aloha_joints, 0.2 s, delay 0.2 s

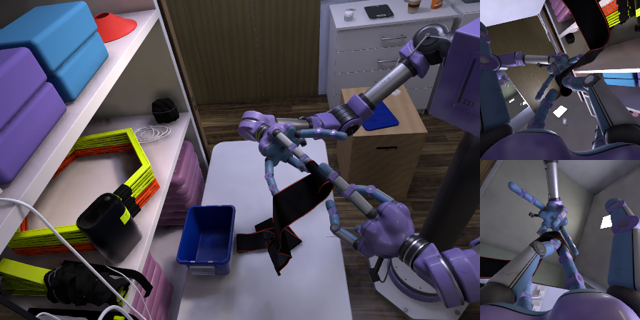R joints 46 15 71 146 -112 -10, 689 -133 535, 1 99 11, 27 -11 96, 0, tips 0 -11 182, 116 0 177, 1 7 182, -115 0 177. L joints 50 -1 73 119 -115 -89, 701 -19 515, 1 -99 -14, 94 6 -33, 21, tips 0 20 179, 146 0 158, 0 -20 179, -146 0 158. Camera 1078 303 1140, -30 -66 -69, -83 54 -15
[0.878, -0.026, 1.271, 2.085, -2.005, -1.559, 0.11, 0.000, 0.020, 0.179, 0.146, 0.000, 0.158, 0.000, -0.020, 0.179, -0.146, 0.000, 0.158, 0.804, 0.265, 1.236, 2.556, -1.954, -0.176, 0.00, 0.000, -0.011, 0.182, 0.116, 0.000, 0.177, 0.001, 0.007, 0.182, -0.115, 0.000, 0.177]

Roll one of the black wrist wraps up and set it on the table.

[0.878, -0.026, 1.271, 2.085, -2.005, -1.559, 0.10, 0.000, 0.020, 0.179, 0.145, 0.000, 0.159, 0.000, -0.020, 0.179, -0.145, 0.000, 0.158, 0.805, 0.265, 1.236, 2.556, -1.954, -0.177, 0.00, 0.000, 0.004, 0.174, 0.115, 0.000, 0.177, 0.000, -0.011, 0.173, -0.115, 0.000, 0.177]
